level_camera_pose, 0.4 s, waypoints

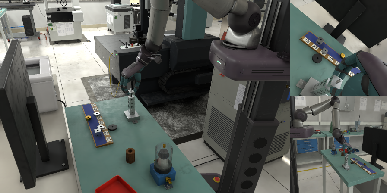R -59 459 914, -2 100 0, -91 -2 -42, 20, tips 15 29 124, 24 64 125, 6 64 125, -10 43 56, -22 42 51. Base. Camera 1455, 1 47 88, 100 -1 0
R485615478498600500409498458020t500500500i500500500m500500500r500500500l500500500 B500500500

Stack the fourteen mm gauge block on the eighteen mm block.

R485618479499600499409499458021t500498500i500502500m500502500 B499500500
